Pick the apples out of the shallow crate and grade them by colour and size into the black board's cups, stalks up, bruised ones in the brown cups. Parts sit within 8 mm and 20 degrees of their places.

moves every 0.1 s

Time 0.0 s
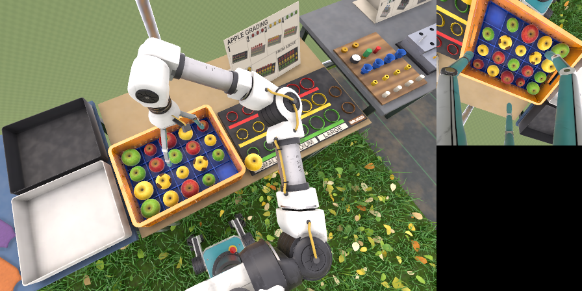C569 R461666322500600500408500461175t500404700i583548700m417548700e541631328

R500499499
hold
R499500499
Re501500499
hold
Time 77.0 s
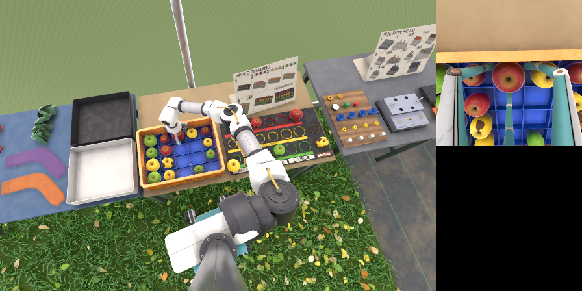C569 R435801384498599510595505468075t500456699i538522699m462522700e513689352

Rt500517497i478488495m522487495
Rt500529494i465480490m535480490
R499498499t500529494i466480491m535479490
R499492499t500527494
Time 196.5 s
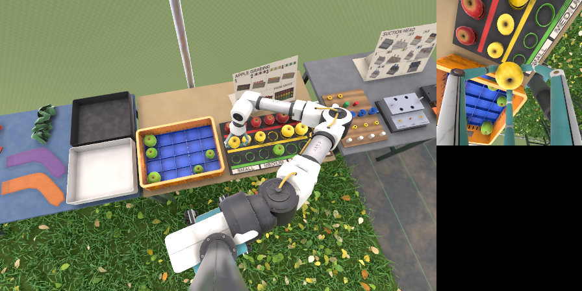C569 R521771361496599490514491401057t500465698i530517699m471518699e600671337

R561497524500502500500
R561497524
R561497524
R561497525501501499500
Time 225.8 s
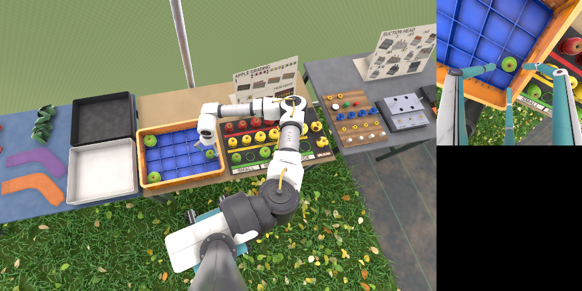C569 R484779354500600500598500519072t500458699i536521699m464522699e568679354

R500499498
hold
R500501498t500503500i498498500m502498500
R500511499i497498500m503497500
R500524499t500512498i486491498m515491497e497508499
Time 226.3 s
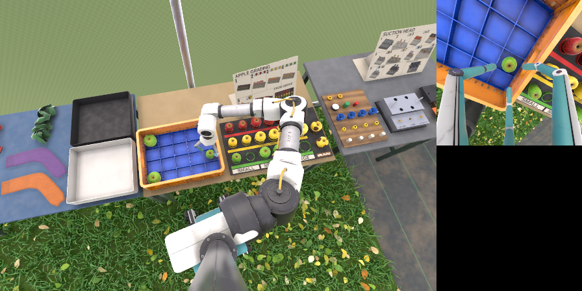C569 R484781354500600500598500519068t500460699i535520699m465520699e568679354

R500537499t500503500i498499500m502499500
R500544499t500510498i488493498m512494498
R500543499t500496502i505503502m494503502
R500537498t500497501
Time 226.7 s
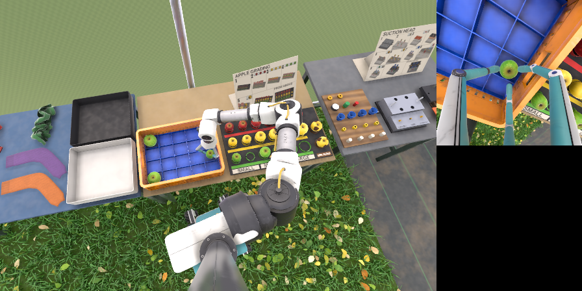C569 R485795353500600500598500519047t500468698i525514698m475515698e565685353

R500527498t500494501
R500518499i503502500
R500510499m499501500
hold
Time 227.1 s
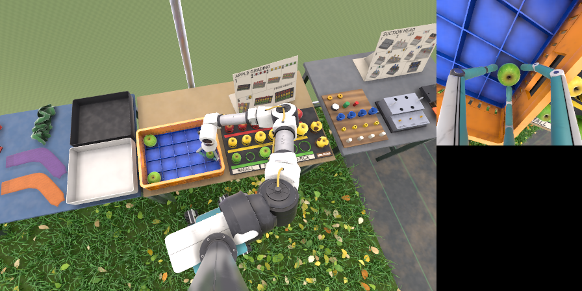C569 R485803353500600500598500519062t500463699i532519700m468518700e563689352

hold
hold
Rt500502500i498499500m503499500
Rt500508500i493496500m508496500
Rt500501500i498499500m502499500
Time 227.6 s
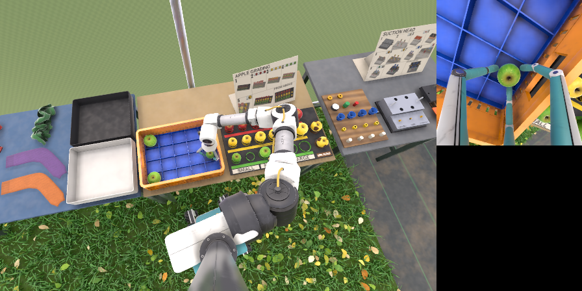C569 R485803353500600500598500519053t500467699i529517700m472517700e563689352

Rt500508499i489494498m510494498
Rt500517495i478487493m522487493
Rt500528492i466480487m534480487
R499497499t500527492i466480487m534480487
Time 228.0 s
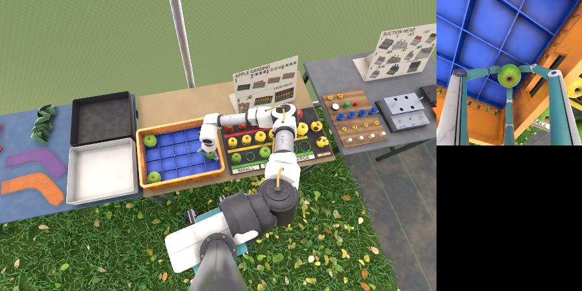C569 R485803353500600500598500519048t500470698i526515699m474516699e564689352

R499492499m534479487
R499484499
R499474499i467481487
R499466499
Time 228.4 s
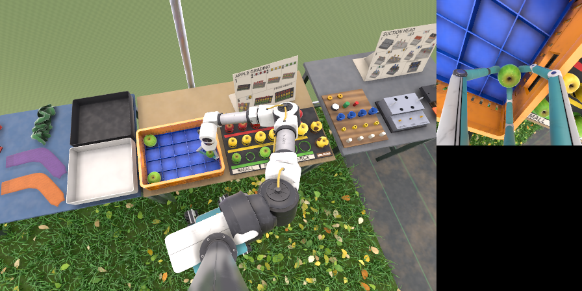C569 R485797354500600500598500519047t500470698i526515699m474516699e565687352

R500459498
R502458498
R503463499
R503472499
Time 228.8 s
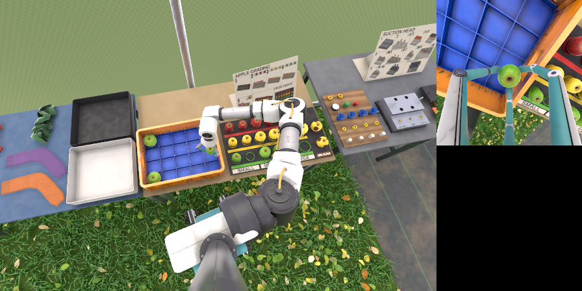C569 R485784354500600500598500519047t500470698i526515699m474516699e568681353

R502484498
hold
R500497499
hold
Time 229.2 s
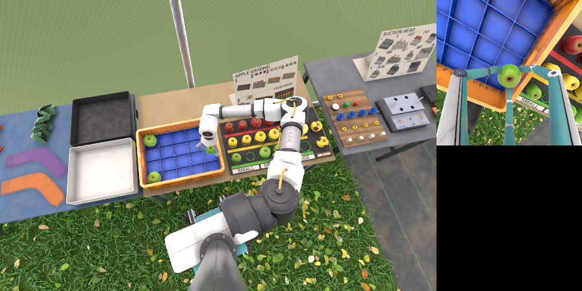C569 R486781353500600500598500519047t500470698i526515699m474516699e570679353

hold
R505489498e507490500
R512480498e515485498
R527474498
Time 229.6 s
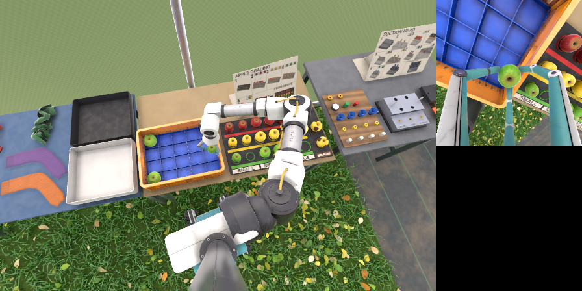C569 R489778353500600500598500519047t500470698i526515699m474516699e572677353

R541475497
R553484497
R558494497
R560504497
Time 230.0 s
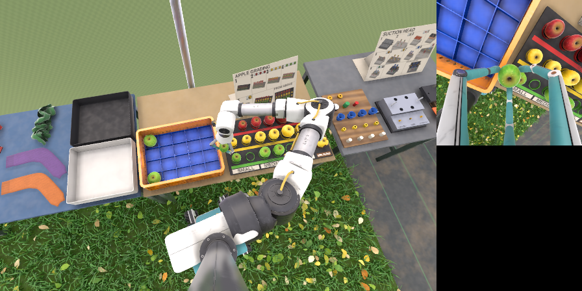C569 R507773353500600500598500519047t500470698i526515699m474516699e588671347

R560510497
R560514497i466482487
R559517497
R556520497
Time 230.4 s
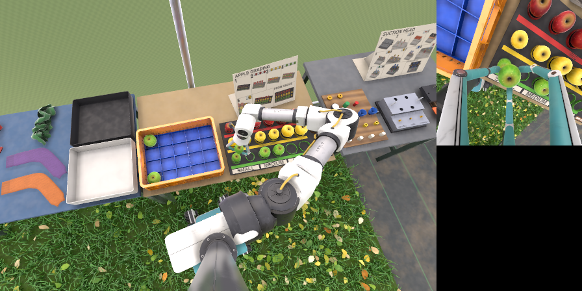C569 R528779352500600500598500519047t500470698i525516699m474516699e604668334

R553524497
R545529498
R535533498
R522535498
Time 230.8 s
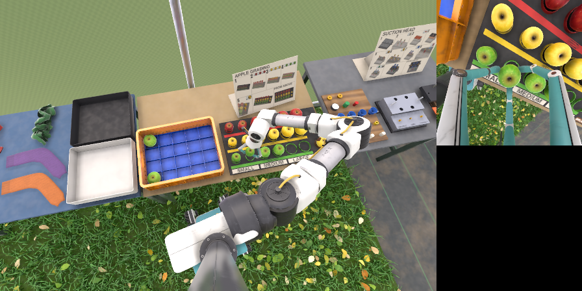C569 R543790352500600500598500519047t500470698i525516699m474516699e611667326

R511534498e495508504
R503530499
R500525499
R499519499
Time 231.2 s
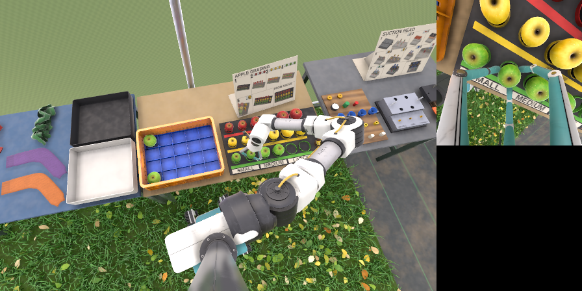C569 R545801352500600500598500519047t500470698i525516699m474516699e609670328

R499513498
R499506499
hold
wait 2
Rt500512497i483490495m518489495
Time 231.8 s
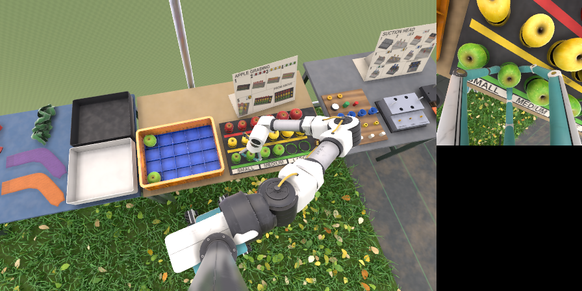C569 R545803352500600500598500519049t500469698i526516699m473516699e608672329

R499499499t500499500i500500501m500500501
Ri501500500m499500500
Rt500499500i501501500m499501500
Rt500499500i501501499m499501499
Rt500498500i502501500m498501500
Rt500497500i503501500m497501500
Ri502501500m498501500
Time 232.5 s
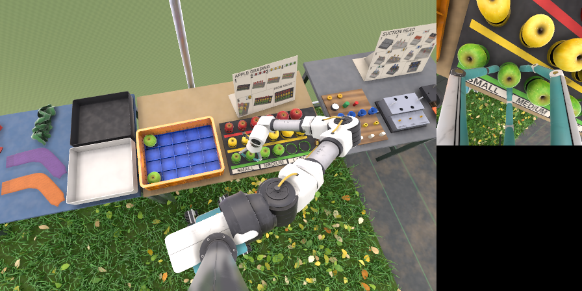C569 R544803352500600500598500519057t500466698i530518699m470518699e608672329

Ri502501500m498501500
Rt500498501i502501500
Rm499500500
Rm499500500
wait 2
R500486498
R499472499
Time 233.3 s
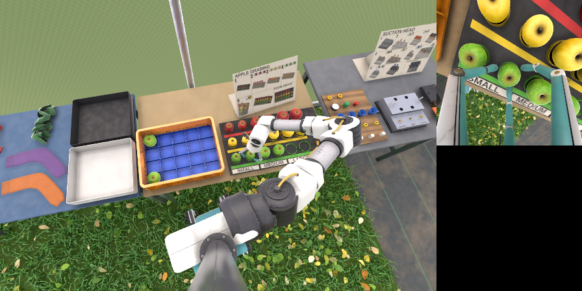C569 R545801352500600500598500519061t500463699i531519699m468519699e608672328

R493455499
R484447500
R468450503500502501500
R453460505499504501500
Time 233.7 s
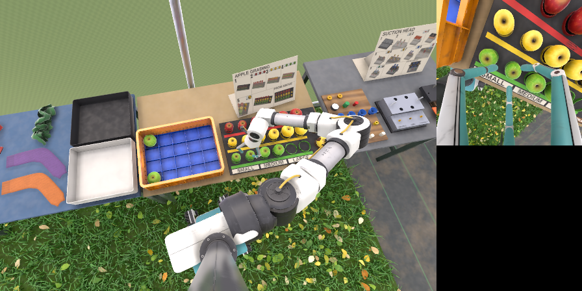C569 R537784353499600501598501517061t500463699i532519699m468519699e611667327

R441473506499506502500e475505528
R435483507499508503500e467509533
R433490507500510504500e463511533
R433494507500511505500e461512531
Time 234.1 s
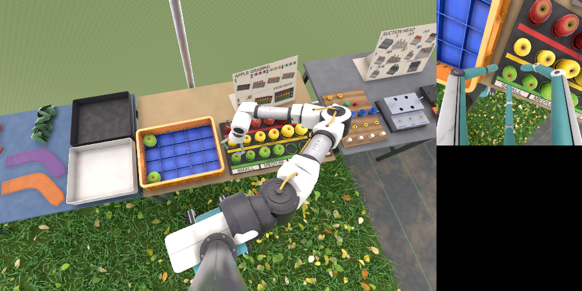C569 R515779356495600500600505507061t500463699i532519699m468519699e600669338

R433496506500511506500
R433497506500511506500
R433497506500511506500
R433496506501511505500
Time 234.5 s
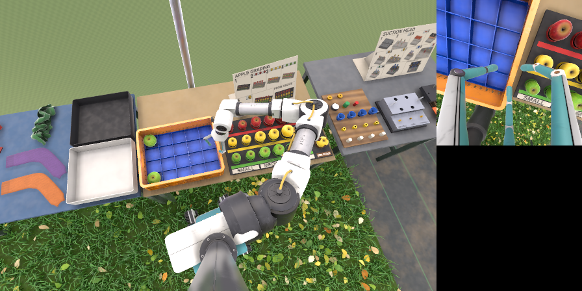C569 R491778358489599500599511494061t500463699i532519699m468519699e584674348

R433496507501511505500
R433496507501512505500
R433497506501512506500e453511514
R433497506502511506500e452509512
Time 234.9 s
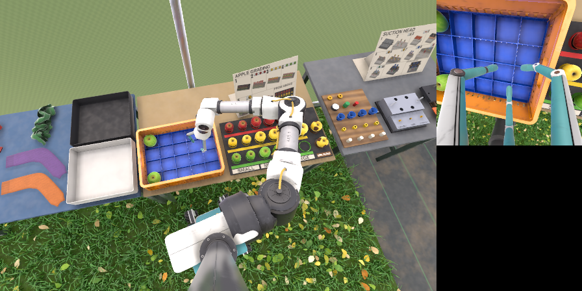C569 R468777361483599503596517480061t500463699i532519699m468519699e567680354

R433497506502511506500
R433497506502511505500
R433497506502512505500
R433496506503511505500
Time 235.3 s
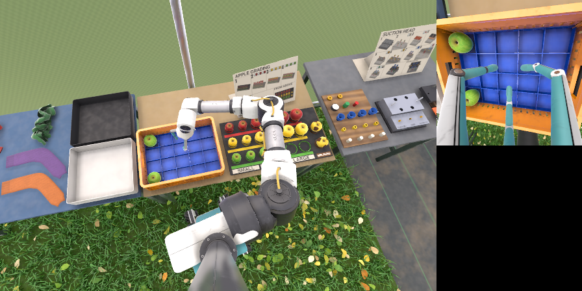C569 R444777364478597507592523467061t500463699i532519699m468519699e548683357

R433496506503511505500
R433496506503511505500
R433497506503509504500
R434497506502507504500
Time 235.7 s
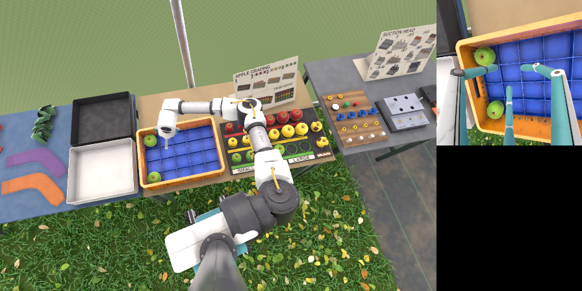C569 R420776367475596513586528457061t500463699i532519699m468519699e528686356

R438497505502505503500
R446498505
R459500503
R472501503
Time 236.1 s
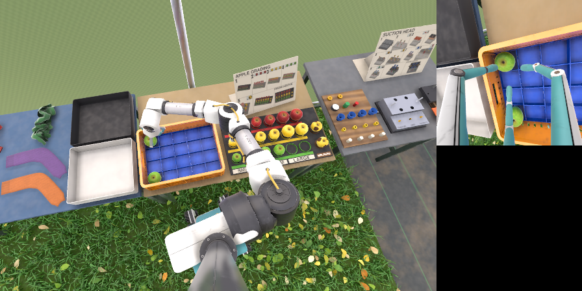C569 R403776370474595514584530454061t500463699i532519699m468519699e510687352

R485501501
hold
hold
hold
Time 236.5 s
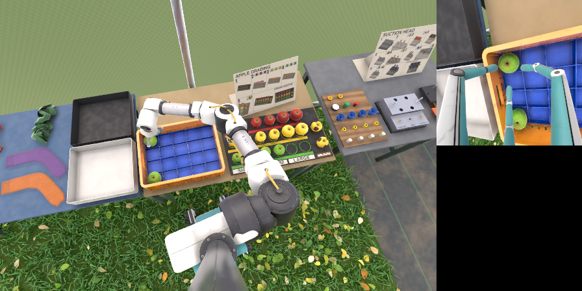C569 R400776370473595515583531454061t500463699i532519699m468519699e507687351

R498505500t500497500i503501500m497502500
R497510501t500491500i508504500m492504500
R495517502t500489500i510505500m491505500
R494520503
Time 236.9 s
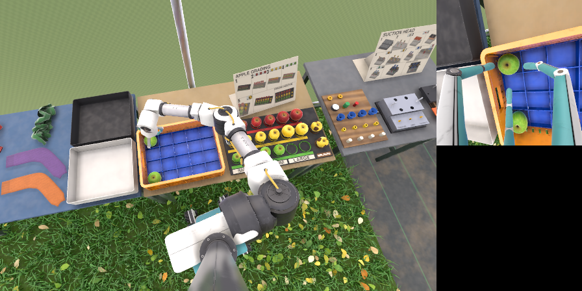C569 R399780371473595515583531454080t500453699i540523699m460523699e505689349

R493524503
R492526504
R491531504
R490533504
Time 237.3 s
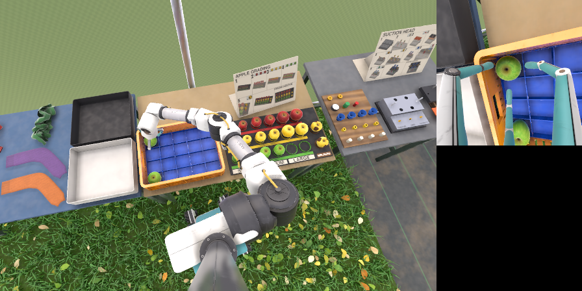C569 R396790373473595515584530454083t500452699i542524699m459524699e500693345

R491531503
R492527503
R494521502
R495515501
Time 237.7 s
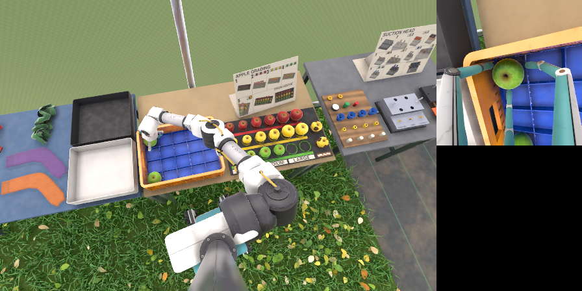C569 R394800374473595514584530454083t500452699i542524699m459524699e493698339

R498508500
hold
hold
hold
Rt500503500i498499500m502499500
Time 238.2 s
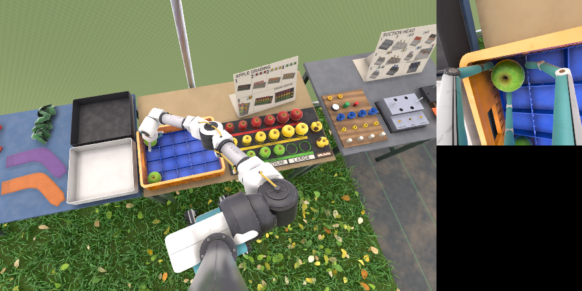C569 R393802375473595515583531454083t500452699i542524699m459524699e492699337

Rt500508500i493496500m507496500
Rt500502500i497498500m503498500
Rt500511499i486492499m514492498
Rt500520496i476486495m525486494
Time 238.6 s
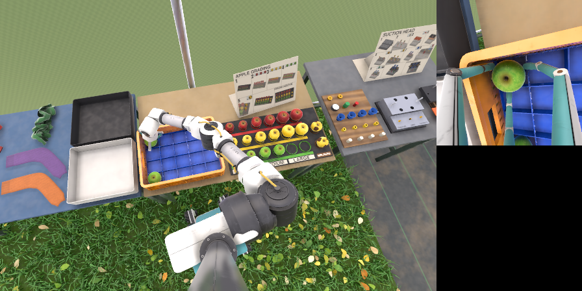C569 R393802375473595515583531454073t500457699i537521699m463521699e492699337

Rt500528494i466481491m534480490
R500497499t500526494
R499492499i467481490
R499484499t500524495m534480490
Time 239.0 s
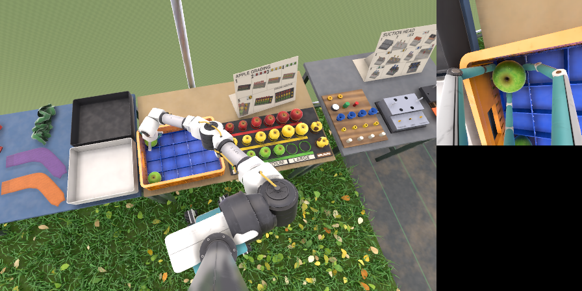C569 R393801375473595515583531454068t500460698i535521699m465521699e492698337

R499473499t500523495i468480490
R501465499
R502458499
R505457499
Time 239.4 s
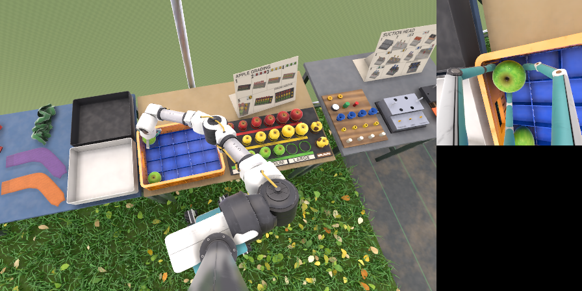C569 R394791375473595515583531454068t500460698i535521699m465521699e496694343

R506463499
R508473499
R506485498
hold
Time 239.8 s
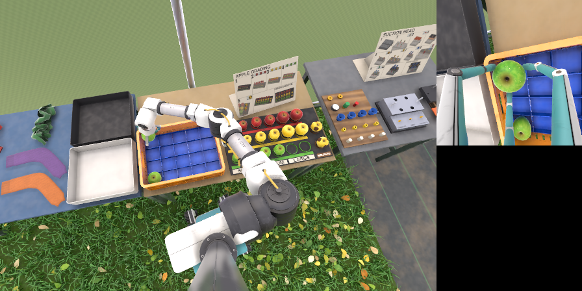C569 R396781375473595515583531454068t500460698i535521699m465521699e501689347

hold
hold
R508490499
R519482500
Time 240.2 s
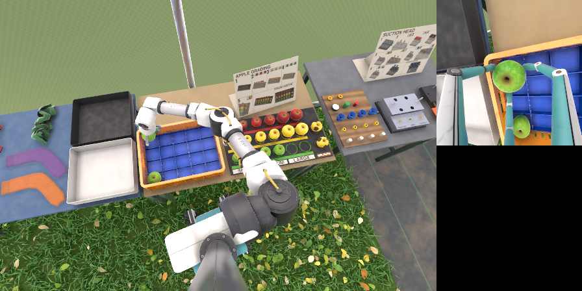C569 R398779375473595515583531454068t500460698i535521699m465521699e502689348

R536476502500501500500
R550477501
R560482502
R564488501i467481490m534481490
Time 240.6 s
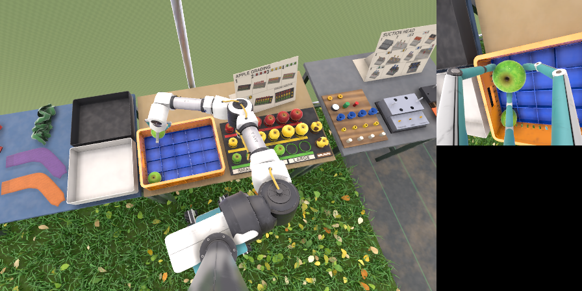C569 R415772376473595516583531454068t500460698i535521699m465521699e519685355

R566493501
R566496500
R566498500
R566498500
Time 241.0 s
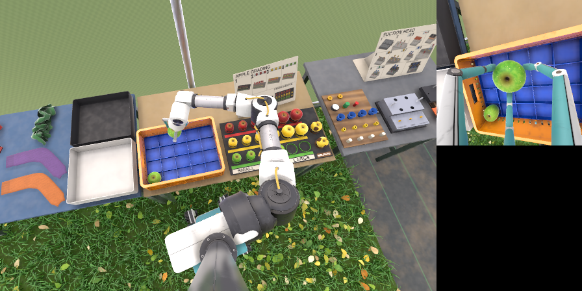C569 R438771376473595516583531454068t500460698i535521699m465521699e542683358

R566498500e563491495
R566497499e563488492
R565497498
R566497498
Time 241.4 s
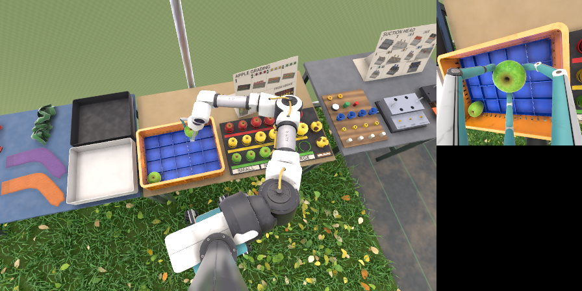C569 R461770377473595515583531454068t500460698i535521699m465521699e564680355

R565498498
R566498497
R566498497
R566498496
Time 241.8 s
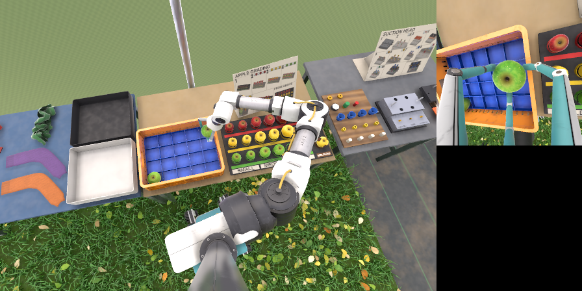C569 R485770376473595515583531454068t500460698i535521699m465521699e585676347

R566497496
R565497496
R566497495t500522496i466481490
R566498495
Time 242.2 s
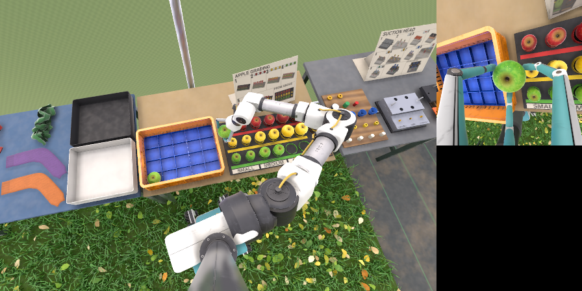C569 R508770375473595515583531453068t500460698i535521699m465521699e603670335

R566498494
R565498494
R566497494
R566497493
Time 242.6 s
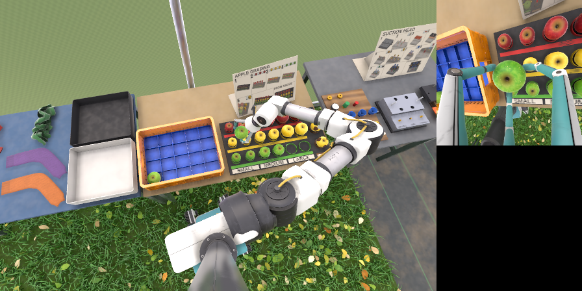C569 R531770374473595515583531454068t500460698i535521699m465521699e616663320

R566497493
R565497493
R565498492
R565497492e517479463
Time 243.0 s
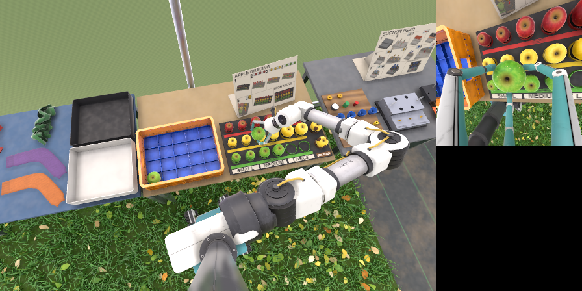C569 R554769372473595515583531453068t500460698i535521699m465521699e624654306

R566497491m535482490e514482464
R565497491e511485467
R565498490e509485470
R565499490e507490473
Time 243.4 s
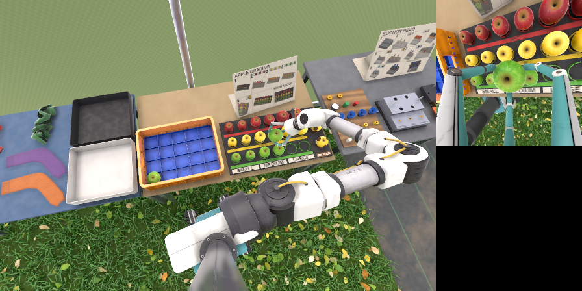C569 R578769369473595515583531453068t500460698i535521699m465521699e629648294

R565502490
R563506490
R560516490
R554527490
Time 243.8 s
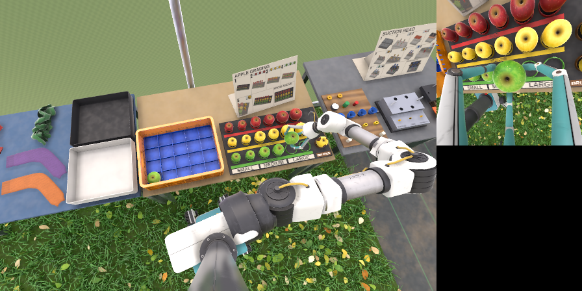C569 R600773366473595515583531453068t500460698i535521699m465521699e630646287

R539538492
R524545495
R511545497
R504541499
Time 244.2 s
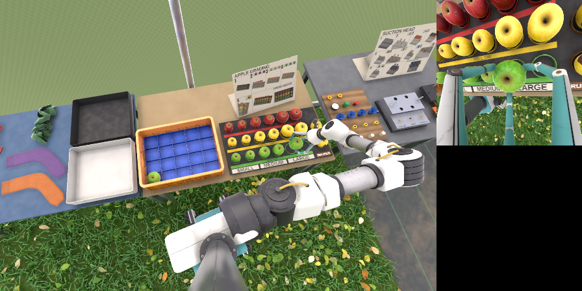C569 R609789365472595515583531453068t500460698i535521699m465521699e629652292

R500534499
R499528499501500499500
R499521499e493509521
R499514499i465482489m535482490
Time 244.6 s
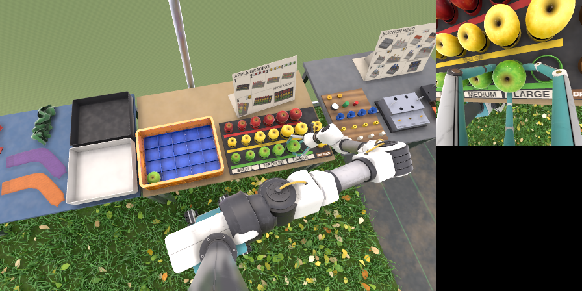C569 R609800365473595515583531454068t500460698i535521699m465521699e626657299

R499507498
hold
hold
hold
Rt500517497i474486493m527487493
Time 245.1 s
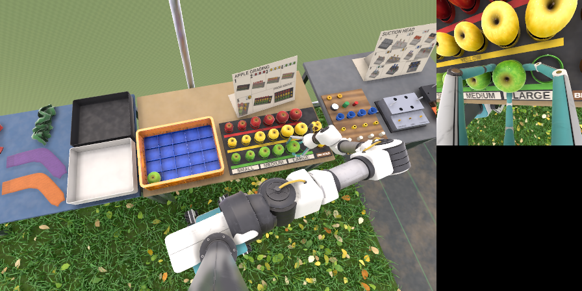C569 R609801365473595516583531454068t500460698i534521699m465521699e626657301

Rt500506500i491495499m509496499
Rt500499500i501500500m499500500
Rt500499500i501501500m499501500
Rt500499499i501501500m499501500
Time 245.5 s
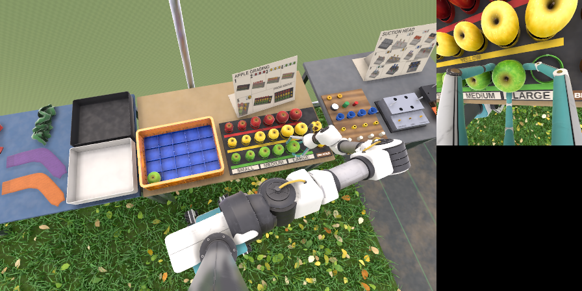C569 R609801365473595515583531454073t500457698i537521699m463521699e626657301

Rt500499500i501502500m499502500
Rt500496500i504503500m496503500
Rt500495501
Ri504501501
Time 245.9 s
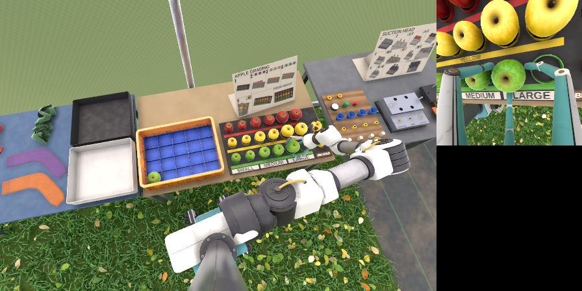C569 R609802365473595515583531454081t500453699i540524699m460524699e626657301

Rt500499501
Rm499500501
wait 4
R497497499
hold
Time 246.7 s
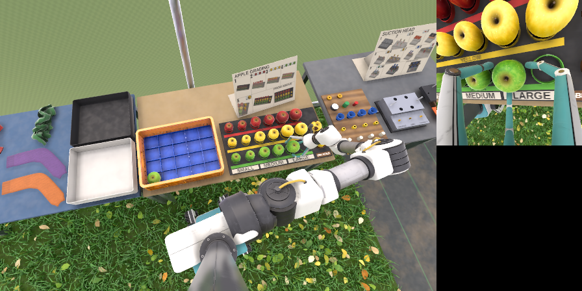C569 R609802365473595515583531454084t500452699i542524700m458524700e626657301

hold
R499497499
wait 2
R501485499
R501471498
